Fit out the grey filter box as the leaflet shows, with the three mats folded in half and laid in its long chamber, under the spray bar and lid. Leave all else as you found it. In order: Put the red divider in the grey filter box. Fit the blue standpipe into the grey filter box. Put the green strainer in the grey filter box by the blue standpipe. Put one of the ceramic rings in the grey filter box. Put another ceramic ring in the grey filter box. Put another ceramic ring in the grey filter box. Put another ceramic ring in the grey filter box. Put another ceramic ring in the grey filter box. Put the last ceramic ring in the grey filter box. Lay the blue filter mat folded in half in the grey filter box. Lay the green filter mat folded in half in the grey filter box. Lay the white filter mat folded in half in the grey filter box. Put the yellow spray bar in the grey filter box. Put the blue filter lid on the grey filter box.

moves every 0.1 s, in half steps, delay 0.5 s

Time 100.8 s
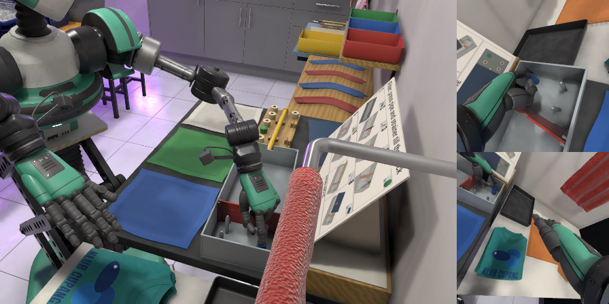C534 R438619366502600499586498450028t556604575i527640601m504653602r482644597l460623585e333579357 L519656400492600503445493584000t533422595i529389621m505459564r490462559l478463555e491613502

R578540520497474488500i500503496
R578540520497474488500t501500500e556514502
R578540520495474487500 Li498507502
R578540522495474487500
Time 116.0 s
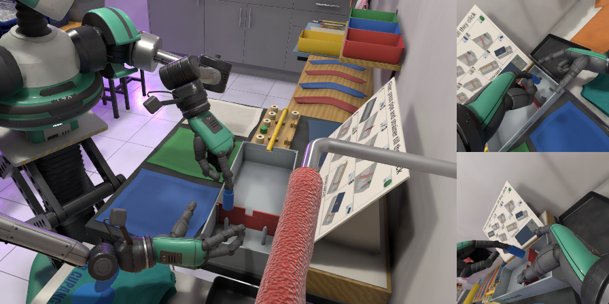C534 R498630379555502583583504444096t516488623i523604625m506606625r490540567l478539561e378594361 L494621403489599502415490552000t533422595i529391621m505459564r490462559l478463555e493601494

R507490513496500498500t499513500i500490499m500488500
R509490515496498498500t500512500i500488500m500488500
R509492515496500498500t500513500i500487500m500488500
R509492515498500498500t500513500i500487500m500488500 Li500501500
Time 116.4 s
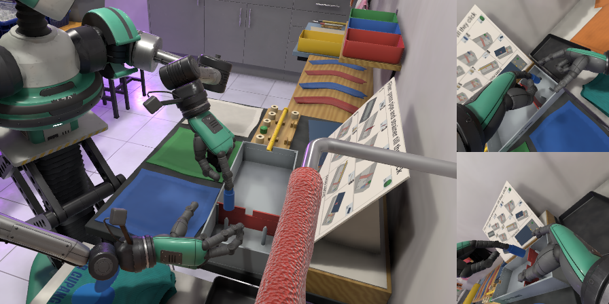C534 R499630379555502583583504444091t516493624i523598626m506601625r490540566l479539560e378594361 L494621403489599502415490552000t533422595i529390621m505459564r490462559l478463555e493601494

R509494515498500498500t500502500i500499500m500498500
R509492515t502519497i499491499m500491498r500500498l500500498
R509496515498500498500t500501500i500497500m500496500r500500499l500500499
R509496515t500501500r500500501l500500501
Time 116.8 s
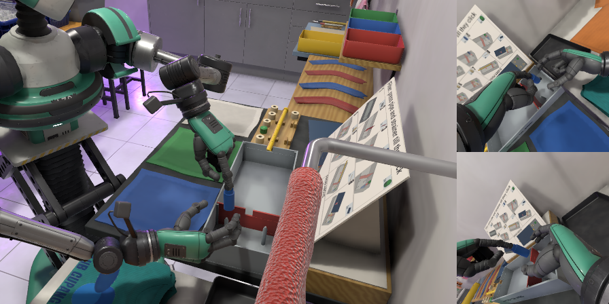C534 R500628382555503584584501445059t515510624i524583625m506585625r490540566l479539560e379594361 L494621403489599502415490552000t533422595i529390621m505459564r490462559l478463555e493601494

R510498517t500511497i500494499m500494499r500501500l501500500
R509498515t500498500i500500501m500500501r500500501l500500501 Li500499500
R507500511i500501501m500501501
R504500504m500502501
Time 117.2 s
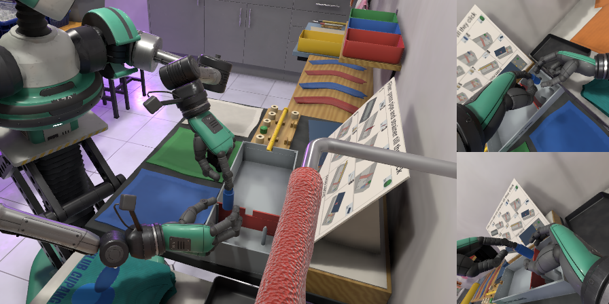C534 R502627385555503583583499445033t516526623i523573625m506574624r490540565l479539559e380594361 L494621403489599502415490552000t533422595i529391621m505459564r490462559l478463555e493601494

Rt500497501i500501500
hold
Li499500500
hold
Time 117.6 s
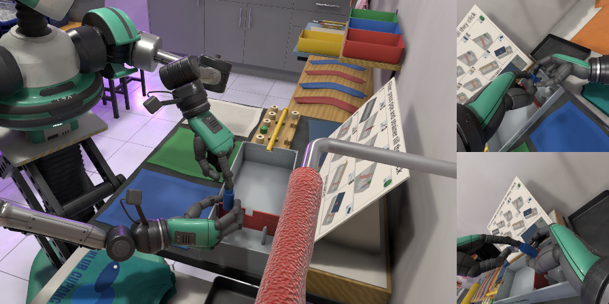C534 R504627388555503583583499445029t515527623i523570625m506571625r490540566l479539560e381595362 L494621403489599502415490552000t533422595i529390621m505459564r490462559l478463555e493601494

hold
hold
Rt500505500i500494500m500495500 Li500501500
R498498498 Li501501500
Rt500505500i500494500m500495500
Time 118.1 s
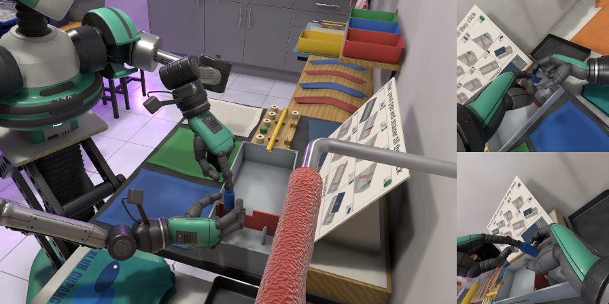C534 R504627388555503583583499445036t515521624i524572626m506572626r490540566l478539560e382596363 L494621403489599502415490552000t533422595i528390621m505459564r490462559l478463555e493601494

Rt500504500i500494500m500494500
R500500500t500504500i500494500m500495500
Rt500504500i500493500m500494500 Li500499500
Rt500499500i500498500m500494500
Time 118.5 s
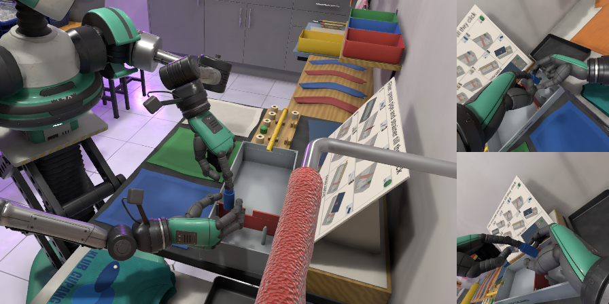C534 R504627388555503583583499445030t515524624i524569626m506570626r490540566l478539560e382596363 L494621403489599502415490552000t533422595i528391621m505459564r490462559l478463555e493601494

Rt500504499i499496499m500498499
Rt501515496i499492497m500495497r500500498l501500498 Li500498499
Rt502525492i498488496m500491495r500500497l501500497
Rt503527490i498486494m500489494r500500497 Li500497499
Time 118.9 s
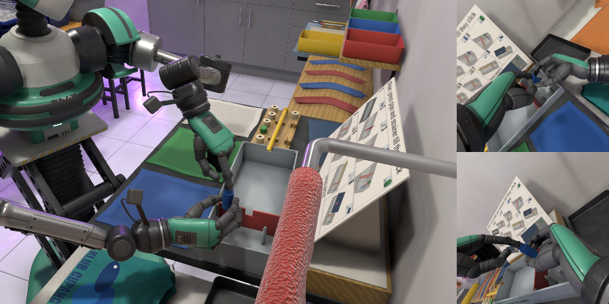C534 R504627388555503583583499445020t515528625i524562626m506563626r490540566l478539560e382595362 L494621403489599502415490552000t533422595i529391622m505459564r490462559l478463555e493601494

Ri497485494m499488494r500500497l501500497
Rr500500497
Rm499488495r500500497l501500498 Li500498499
Rr500500497l500500498 L500498500i500498499
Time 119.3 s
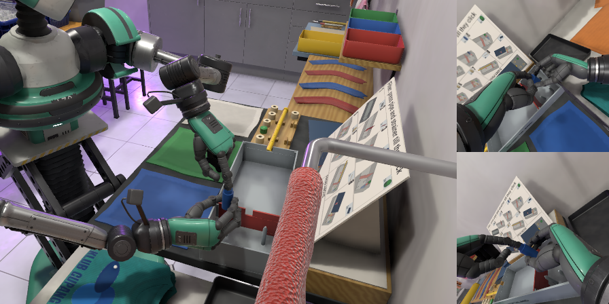C534 R504627388555503583583499445017t515529624i524561626m506561625r490540565l479539559e382595362 L494621403489599502415490553000t533422595i529391622m505459564r490462559l478463555e493601494

L500494500
Rt502525491r500501497l500500498 L500490500
L500486500i500497499
L500484500
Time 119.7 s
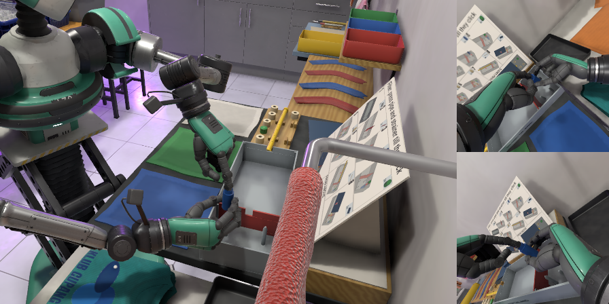C534 R504627388555503583583499445016t515530624i523561626m506561625r490540561l479539556e382595362 L494621403489599502416490553000t533422595i529391622m505459564r490462559l478463555e493601494

Rr499501499l500501499 L500482500
L500480500
L500478500i501497498
Ri498485495r500501499l500501499 L500478500
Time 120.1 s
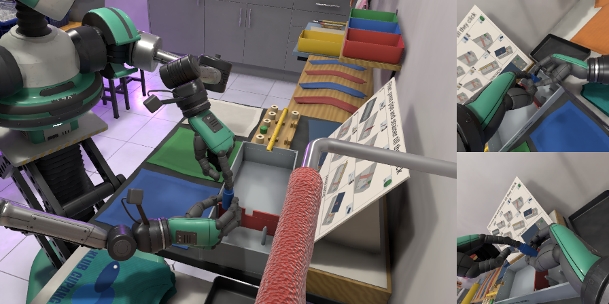C534 R504626388555503583583498445016t516530624i523561626m507561625r490540558l479539553e382595362 L494621403489599502416490553000t533422595i529391621m505459564r490462559l478463555e493601493

L500480502i501496498
Rt497526490r500502499l500501499 L498480502
Rt499519492i496480492 L500484502
Rt501519493i495477492m500498500 L500484500
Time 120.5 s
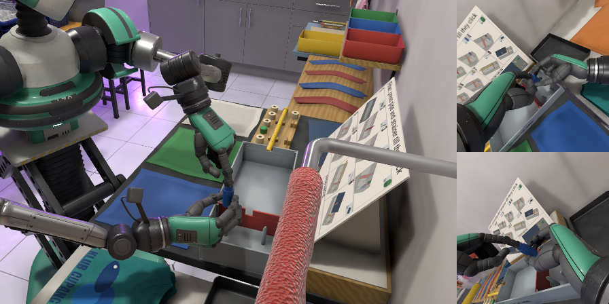C534 R504626388555502583584498445016t519530624i523560626m507561625r490541557l478540552e382595362 L494618403488599503416488552000t533422595i528392622m505459564r490462559l478463555e493600492

Rt502511496i499491497 L500490500
L498490500
Rt500494504i501501502m500502504r500497510l501498509 Li500499500
Rt499495504i500499502 L500496502
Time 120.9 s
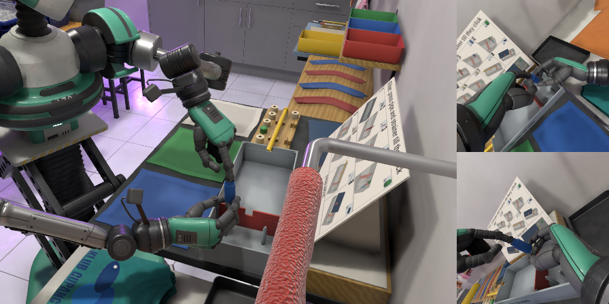C534 R504627388555503583583499445000t515543620i523556625m506550620r490543556l478541551e382595362 L494615403489599502415489552000t533422595i529390621m505459564r490462559l478463555e493599492

Rt499497503i500498501m500500503
Rt500502501m500498501l500500502 L500500500i500501501
Rt501508497i499495498m500496498l500500499 Li500502501
Rt502518493i497491496m499491495r500500497l500500497 Li499503501
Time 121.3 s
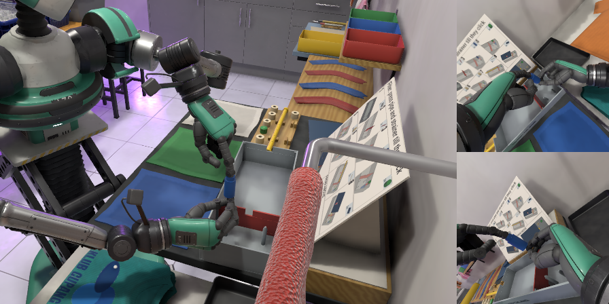C534 R504627388555503583583499445000t516545621i524552624m506551622r490543556l478541551e382595362 L494613403489599501415490552000t533422595i529388620m505459564r490462559l478463555e493597491

Rt502516494i498492497m499492496l501500497
Rt501506498i499497499m500497499r500500497l501501497
Rt501501500i500498499m501499500r500500497l501501498
Rl500500498
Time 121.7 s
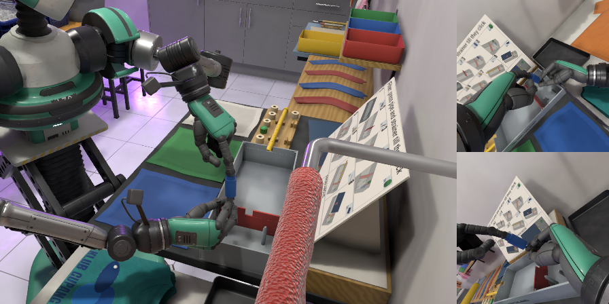C534 R504627388555503583583499445000t515541625i524551626m506552626r490540566l479539560e382595362 L494613403489599501415490552000t533422595i529387620m505459564r490462559l478463555e493597492

Rt500498500i500502500m500503500r500500499
Rt500490500i502511501m500512500r500500502l500500502
Rt500482500i501517500m500519500r500500504l501498503
Rt500483500i500517499m500517500r500500504
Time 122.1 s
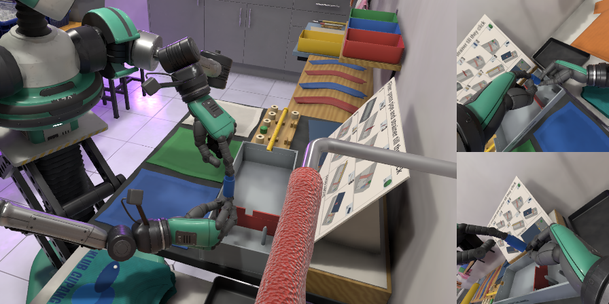C534 R504627388555503583583499445000t515543624i524550626m506550625r490540562l479540556e382595362 L494613403489599502415490552000t533422595i528390621m505459564r490462559l478463555e493597491

Ri498511499l500500502 Li501500501
Ri499505500r500500502l500500501
Rl500500501
Rl500500501 Li500502500
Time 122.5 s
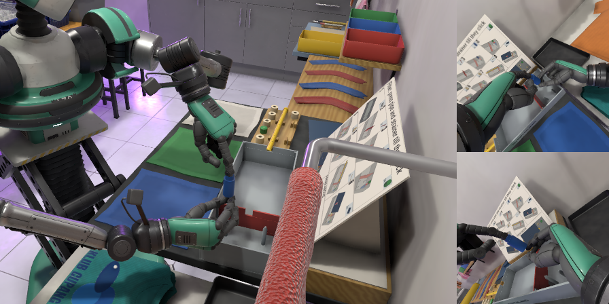C534 R504627388555503583583499445006t515537624i525557626m506558625r490540562l479540556e382595362 L494613403489599502415490552000t533422595i528390621m505459564r490462559l478463555e493597491

Li499503500
Li499501500
Li500498499
Li500497499
